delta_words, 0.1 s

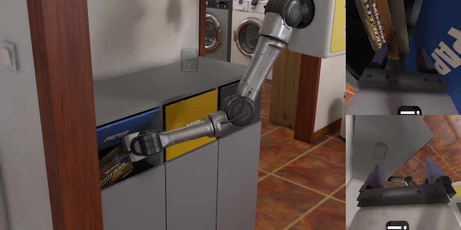R 249 244 2110, -7 99 -8, 100 8 4, 94. L -194 715 1552, -64 42 64, -29 -91 30, 66. Base. Camera 1444, 0 35 94, 100 1 0

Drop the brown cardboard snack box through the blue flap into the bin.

R right 0 L up 1 tipaway 0 open 28 B500500500
